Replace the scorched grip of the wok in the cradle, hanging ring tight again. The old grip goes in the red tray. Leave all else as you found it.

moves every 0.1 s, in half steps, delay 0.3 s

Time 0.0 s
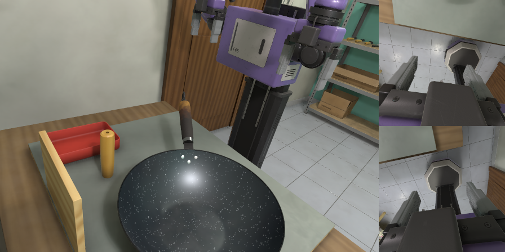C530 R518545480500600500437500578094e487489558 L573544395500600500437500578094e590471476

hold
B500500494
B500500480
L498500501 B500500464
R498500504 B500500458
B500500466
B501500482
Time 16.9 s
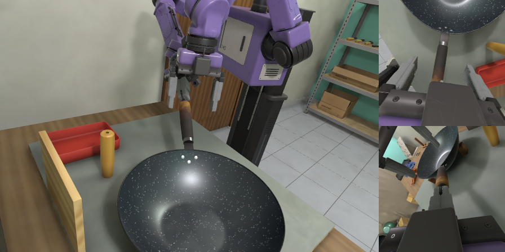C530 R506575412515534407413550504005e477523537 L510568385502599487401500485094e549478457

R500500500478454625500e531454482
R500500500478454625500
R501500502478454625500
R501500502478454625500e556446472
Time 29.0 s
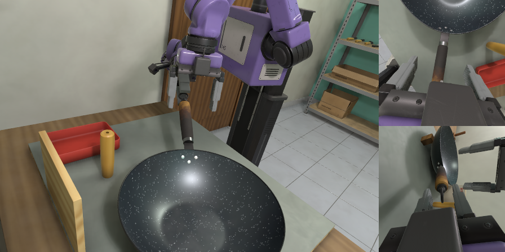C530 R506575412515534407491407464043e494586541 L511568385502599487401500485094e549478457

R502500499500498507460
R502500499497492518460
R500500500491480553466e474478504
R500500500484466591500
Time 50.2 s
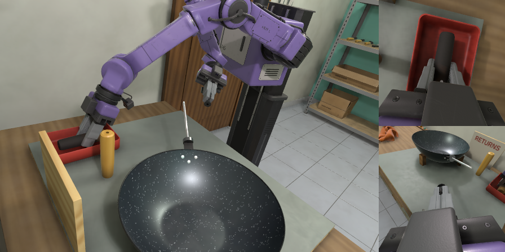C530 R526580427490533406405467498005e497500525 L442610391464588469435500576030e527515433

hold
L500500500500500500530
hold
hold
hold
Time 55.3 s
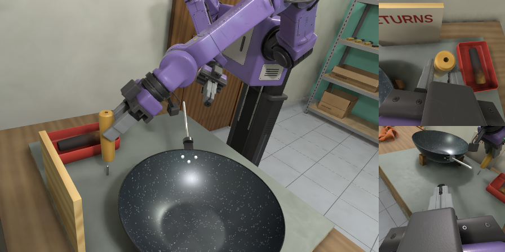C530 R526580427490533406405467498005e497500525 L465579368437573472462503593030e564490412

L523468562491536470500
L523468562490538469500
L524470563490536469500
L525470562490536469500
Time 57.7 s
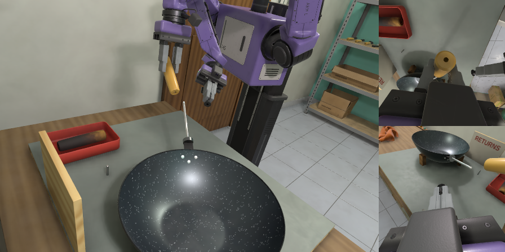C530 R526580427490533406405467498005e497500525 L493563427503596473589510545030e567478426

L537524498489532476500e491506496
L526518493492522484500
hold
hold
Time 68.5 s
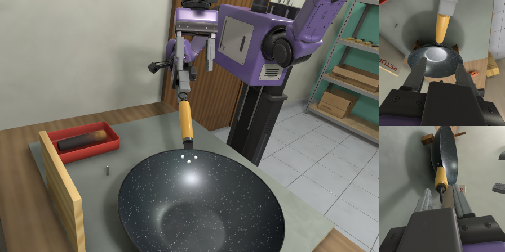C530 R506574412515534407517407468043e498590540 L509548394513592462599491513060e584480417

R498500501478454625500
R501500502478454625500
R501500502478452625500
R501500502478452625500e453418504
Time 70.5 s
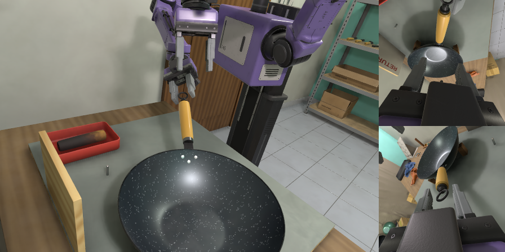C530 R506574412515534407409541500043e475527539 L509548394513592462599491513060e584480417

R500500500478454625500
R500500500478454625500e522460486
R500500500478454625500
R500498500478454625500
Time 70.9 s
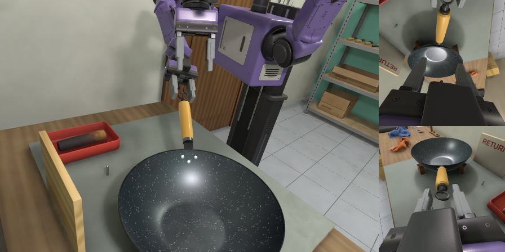C530 R506574412515534407410465472043e478519536 L509548394513592462599491513060e584480417

R501500502480458617500
R501500502486470582500
hold
R500500500498496511500
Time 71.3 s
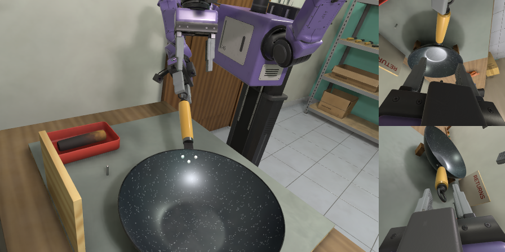C530 R506574412516534407461416463043e481513534 L509548394513592462599491513060e584480417

hold
hold
R500498500500502493460
R500498500504508481460
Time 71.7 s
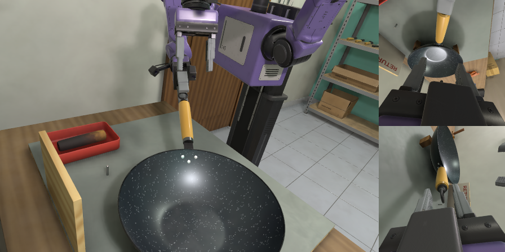C530 R506575413515534407489407464043e485509532 L509548394513592462599491513060e584480417

R499500498511520446472e475528513
R500500500516534409500
R499500498520542386500
R499500498520546376500
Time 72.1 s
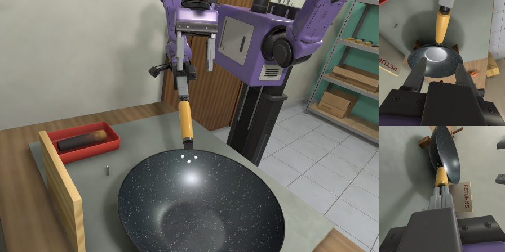C530 R506574413515534407482409463005e485509532 L509548394513592462599491513060e584480417

R500500500522546375500
R500500500522546375500
R500500500522546375500
R500500500522546375500
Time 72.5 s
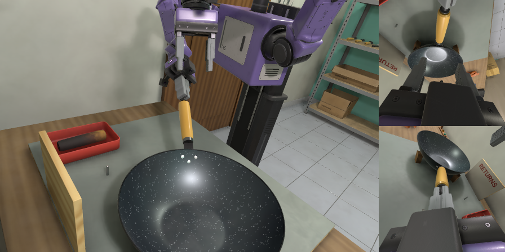C530 R506574412515534407416456470005e478518536 L509548394513592462599491513060e584480417

R500500500522546375500
R500500500522546375500
R500500500522546375500e486550511
R500500500522546375500
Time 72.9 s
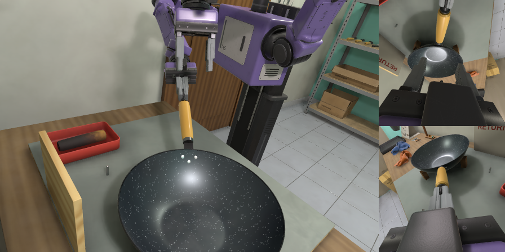C530 R506574412515534407405531496005e475525538 L509548394513592462599491513060e584480417

R500500500522546375500
R500500500522546375500
R502500499522546375500
R502500499520546376500
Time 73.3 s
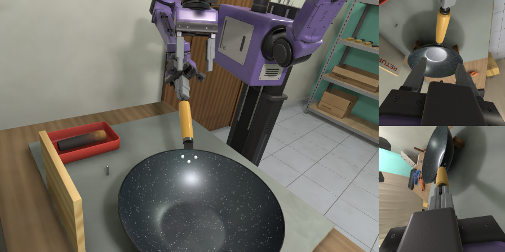C530 R506575412515534407456586525005e473533541 L509548394513592462599491513060e584480417

R502500499520546376500e501586513
R500500500520546376500
R500500500520546376500
R500498500520546376500e524602508
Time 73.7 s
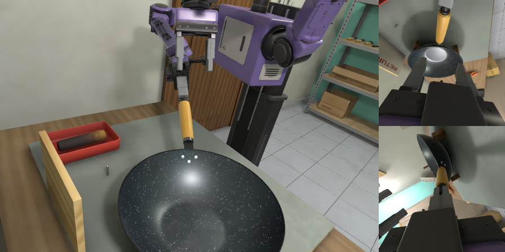C530 R506575412515534407536585538005e472545543 L509548394513592462599491513060e584480417

R500498500522546375500
R500498500522546375500
R500500500520546376500
R502500499520546376500
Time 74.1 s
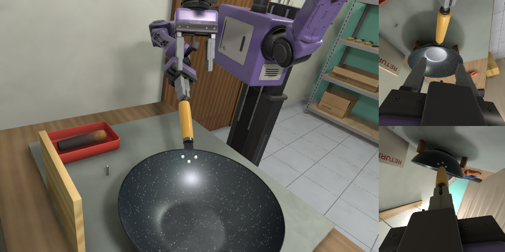C530 R506575412515535407592529526005e476562544 L509548394513592462599491513060e584480417

R502498499522546375500e560582490
R502498499522546375500
R502498499522548375500
R502498499522548375500
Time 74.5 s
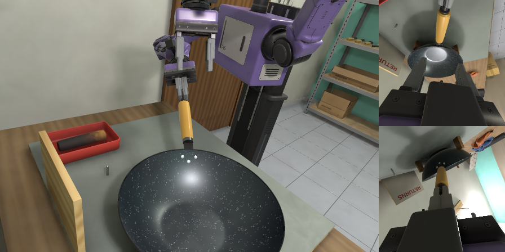C530 R506575412516534407589454498005e484577544 L509548394513592462599491513060e584480417

R502498499522546375500
R502500499519544381500
R502500499514532418500
R502500499506516458500
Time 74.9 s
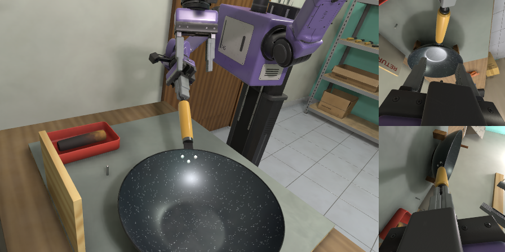C530 R506575412516534407527408471005e496588541 L509548394513592462599491513060e584480417

hold
R499500498
hold
R499500498499500503538
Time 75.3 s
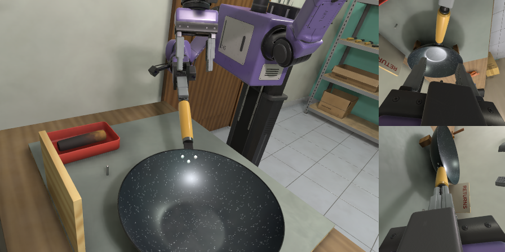C530 R506575412515534407488407464005e502592539 L509548394513592462599491513060e584480417

R500500500500498507500
R502500499497494518500
R500498500491480553500e472486508
R500498500483466589500
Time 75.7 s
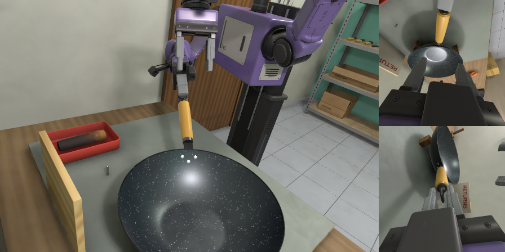C530 R506575412515534407490407464043e502592539 L509548394513592462599491513060e584480417

R500498500479458616500
R500500500477454624500
R501500502478454625500
R499500503478454625500
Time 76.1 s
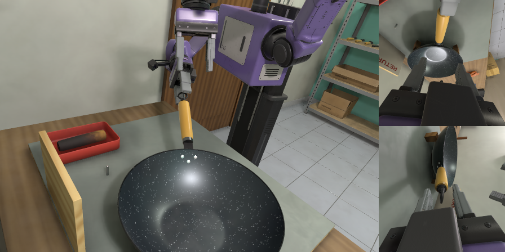C530 R506575412515534407536411473043e495587541 L509548394513592462599491513060e584480417

R499500503478454625500e443428510
R498500501478452625500
R500500500478452625500
R500500500478454625500
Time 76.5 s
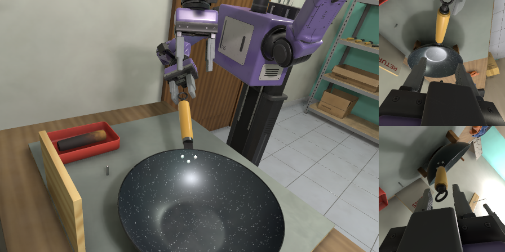C530 R506575412515534407592462501043e483576544 L509548394513592462599491513060e584480417

R501500502478454625500e465412496
R501500502480454624500
R500500500480454624500
R500498500478454625500
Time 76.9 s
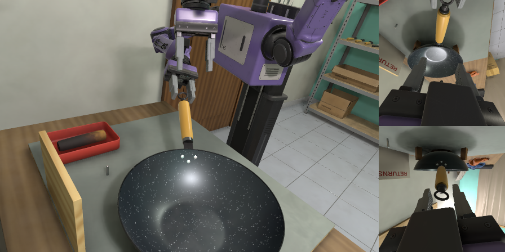C530 R506575412515533407593528525043e477565544 L509548394513592462599491513060e584480417

R500500500478454625500
R501500502479454627500
R501500502481454626500
R501500502480454624500
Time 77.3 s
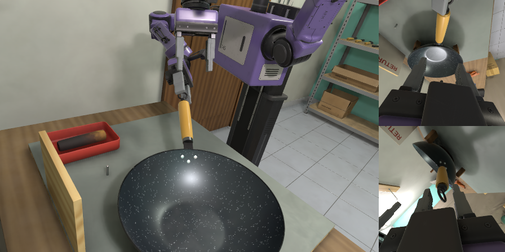C530 R506575412515533407527589536043e472545542 L509548394513592462599491513060e584480417

R500500500480454624500e508446490
R500500500480454624500
R498500501478454625500
R500498500478454625500
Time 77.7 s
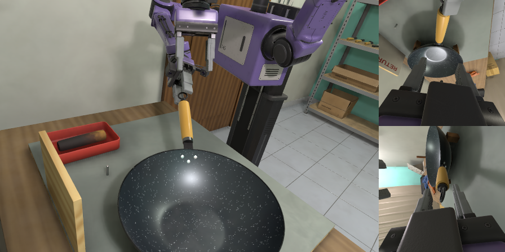C530 R506575412515534407448583522043e473533540 L509548394513592462599491513060e584480417

R501500502478454625500
R500498500478454625500
R500500500480454624500
R500500500480454624500
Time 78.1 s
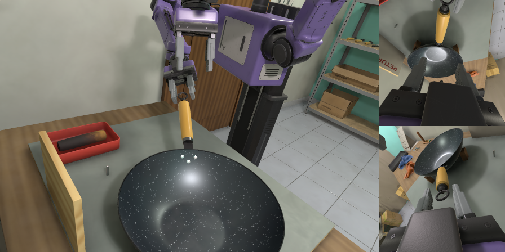C530 R506575412515534407405532496043e474527539 L509548394513592462599491513060e584480417

R500500500478456625500
R500500500477454624500e525458484
R501500502477454624500e529458482
R500500500480458617500e531458482
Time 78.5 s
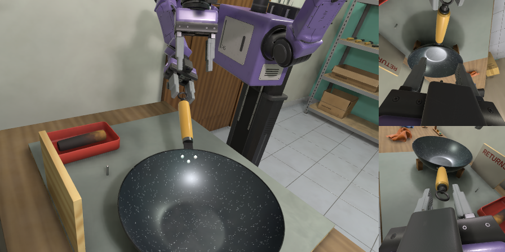C530 R506575412515534407421448468043e479517536 L509548394513592462599491513060e584480417

R500500500486470582500
R500500500494486542500
hold
hold
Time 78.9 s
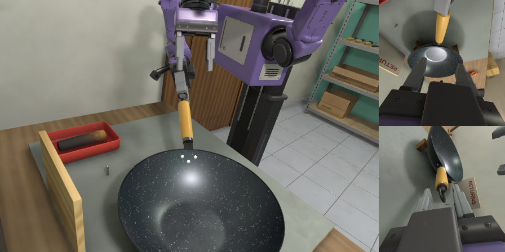C530 R506575412515534407483408464043e484511533 L509548394513592462599491513060e584480417

hold
R500498500500502493460
R500498500503506482460
R500500500509520447460
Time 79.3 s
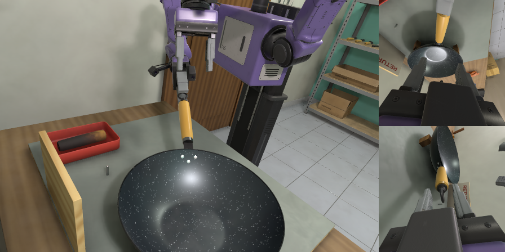C530 R506575412515534407489407464043e484510532 L509548394513592462599491513060e584480417

R500500500516532409487
R500500500520542383500
R500500500522546375500
R500500500522546375500
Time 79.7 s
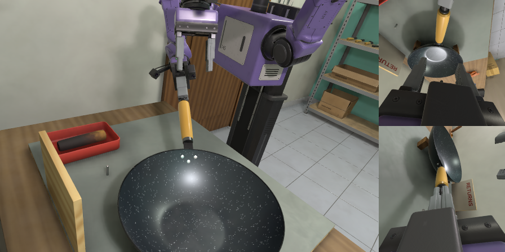C530 R506575412515534407469412463005e483511533 L509548394513592462599491513060e584480417

R500500500522546375500
R500500500522546375500
R500500500522546375500
R501500502522546375500
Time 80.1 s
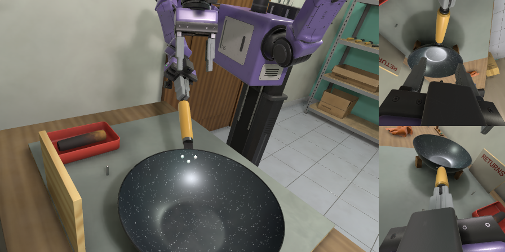C530 R506575412515534407407474475005e477520537 L509548394513592462599491513060e584480417

R501500502522546375500
R501500502522546375500e484554515
R500500500522546375500
R500500500520546376500
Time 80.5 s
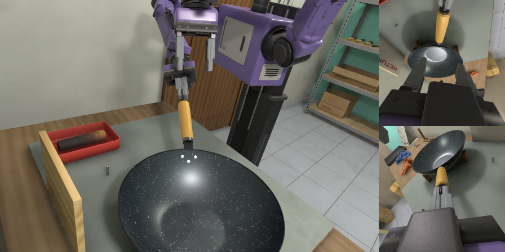C530 R506575412515534407409540500005e475525538 L509548394513592462599491513060e584480417

R500500500520546376500
R500498500522546375500
R500498500522546375500
R500498500522546375500
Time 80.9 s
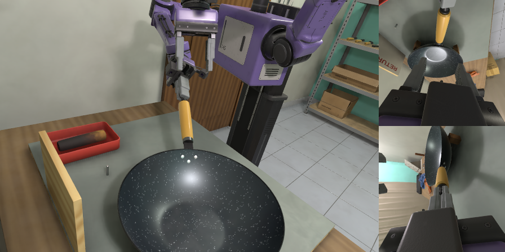C530 R506575412515534407466590528005e473534540 L509548394513592462599491513060e584480417

R500500500520546376500
R500500500520546376500
R500500500520546376500
R500498500522546375500
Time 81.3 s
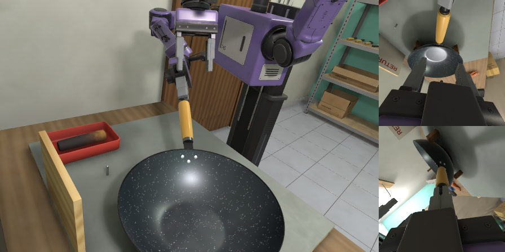C530 R506575412515535407554575537005e473549543 L509548394513592462599491513060e584480417

R500498500522546375500e540598500
R500498500522546375500
R500500500520546376500
R502498499522546375500
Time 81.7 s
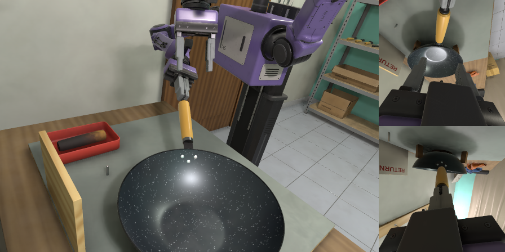C530 R506575412516534407595519523005e476562544 L509548394513592462599491513060e584480417

R503498501522546375500
R502498499522546375500e569568485
R503500501522546375500
R502498499522546375500
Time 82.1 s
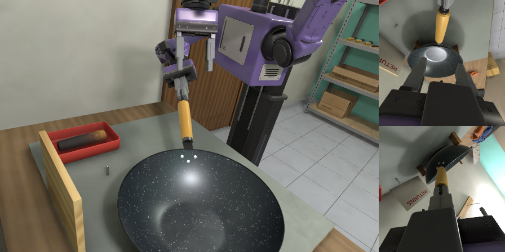C530 R506575412516534407577438490005e487580543 L509548394513592462599491513060e584480417

R502498499519544381500
R502500499514530418500
R502500499506516458500
hold
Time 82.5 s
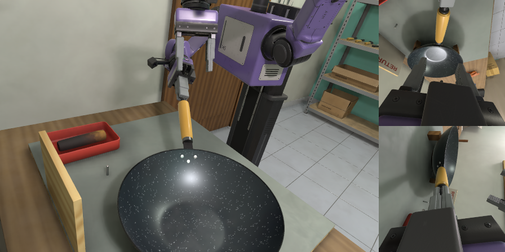C530 R506575412515534407518407468005e496588541 L509548394513592462599491513060e584480417

hold
hold
hold
hold
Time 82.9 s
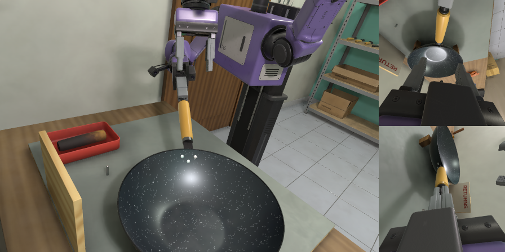C530 R506575412515534407488407464005e502592539 L509548394513592462599491513060e584480417

R502498499
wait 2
R502498499499498506538
R502498499496492519500
R502500499489480554500
R500500500484468591500e449468513
R498500501480458614500
R498500501479454623500
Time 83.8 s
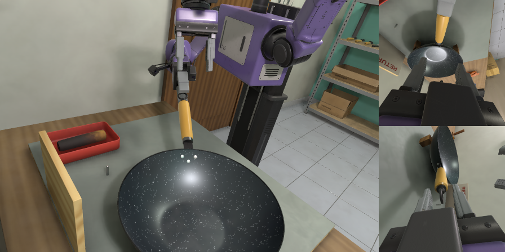C530 R506574412516534407501406466043e500591539 L509548394513592462599491513060e584480417

R498502501478454625500
R500500500478454625500
R501500502478454625500e443430510
R501498502478452625500
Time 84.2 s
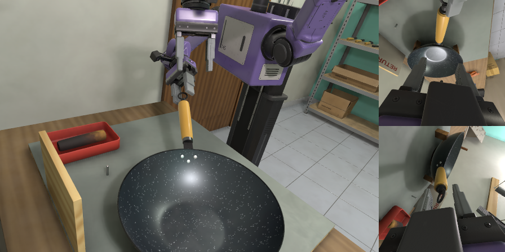C530 R506575412515534407570430486043e489582542 L509548394513592462599491513060e584480417

R499500503478452625500
R498500501478452625500
R500500500478454625500e464412499
R500500500478454625500
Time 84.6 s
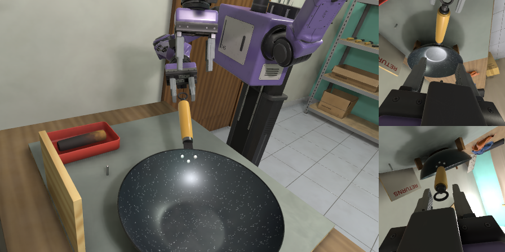C530 R506575412515534407599499516043e479568544 L509548394513592462599491513060e584480417

R500500500478454625500
R500500500480454624500
R501500502480454624500
R501500502478454625500
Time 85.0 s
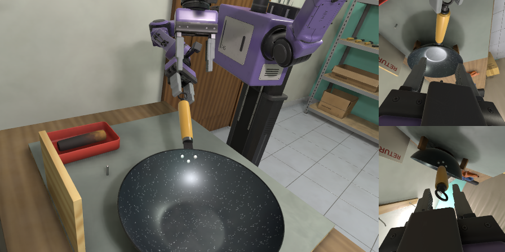C530 R506575412515534407571562534043e474557543 L509548394513592462599491513060e584480417

R501500502478454625500
R500500500478454625500
R500500500480454624500e508444490
R500500500480454624500
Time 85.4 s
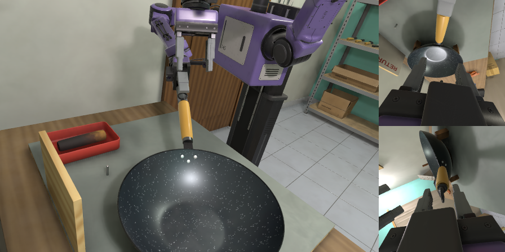C530 R506575412515533407497594533043e472541542 L509548394513592462599491513060e584480417

R500500500480454624500
R500498500478454625500
R501498502478454625500
R501498502478454625500
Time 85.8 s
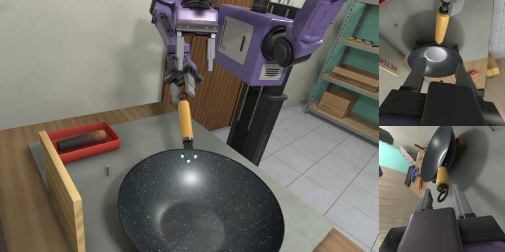C530 R506575412516534407419558507043e474529539 L509548394513592462599491513060e584480417

R501500502478456625500
R500500500478456625500
R500500500478454625500
R500500500480454624500e524460485
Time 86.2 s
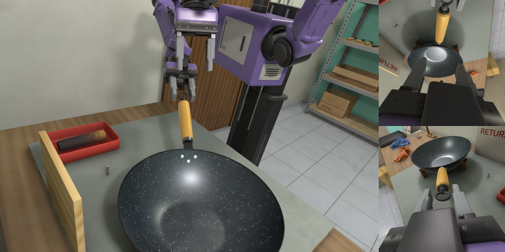C530 R506575412516534407404484478043e477521537 L509548394513592462599491513060e584480417

R500500500480454624500
R500500500480456617500
R500500500484470583500
hold
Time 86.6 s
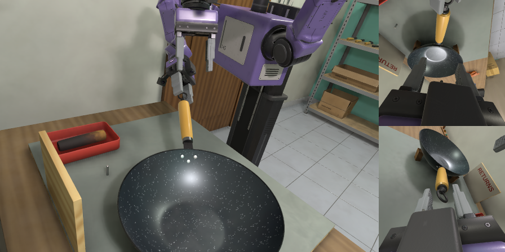C530 R506575412515534407452421463043e481514534 L509548394513592462599491513060e584480417

R500500500498496511500
hold
hold
R501500502500504493460
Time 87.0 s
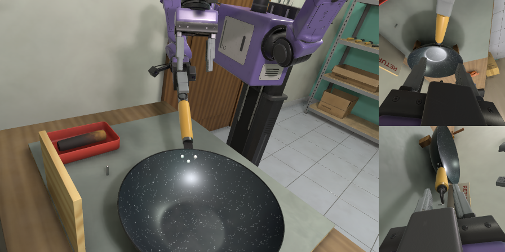C530 R506575412515534407489407464043e484510532 L509548394513592462599491513060e584480417

R501500502504508481460
R501500502511520446466
R500500500516532409500
R498500501519542384500
